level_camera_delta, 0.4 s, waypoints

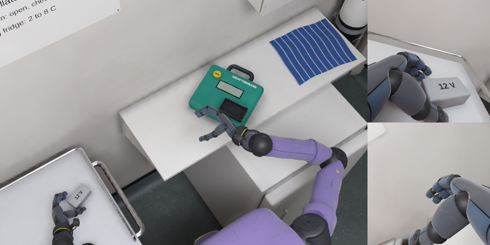R 104 1464 764, -93 35 -7, -11 -9 99, 70, tips 17 -3 106, 26 83 106, 7 83 106. L -334 1735 593, 44 58 68, 83 2 -55, 70, tips 17 2 106, 26 -83 106, 7 -83 106. Camera 2676, 3 88 47, 100 -3 0

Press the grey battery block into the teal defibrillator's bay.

R501499500500500500499t500500500i500500500m500500500 L502505503500500500499t500500500i500500500m500500500
